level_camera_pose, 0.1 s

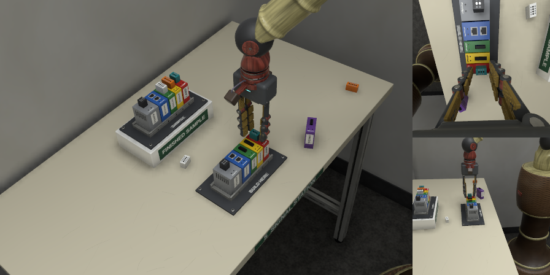R 53 856 840, 0 100 0, -76 0 65, 37. Camera 1842, -6 72 69, 100 8 0
R513714460500600500424500565037

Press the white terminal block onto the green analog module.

hold
